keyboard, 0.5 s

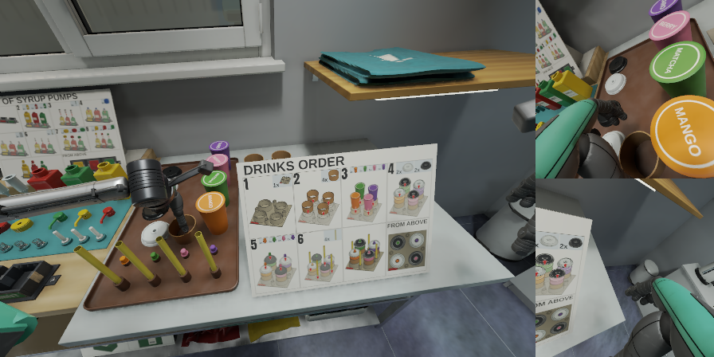R 370 247 182, 0 100 0, 68 0 74, 96, tips 15 -12 123, 21 106 124, 4 106 125, -13 107 122, -28 104 102. L -252 394 332, 0 100 1, 57 1 -82, 88, tips 15 5 124, 24 -98 125, 6 -99 125, -10 -40 66, -22 -39 59. Base. Camera 482, -3 64 77, 100 4 0

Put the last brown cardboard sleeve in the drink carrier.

L> a3 f20 s3
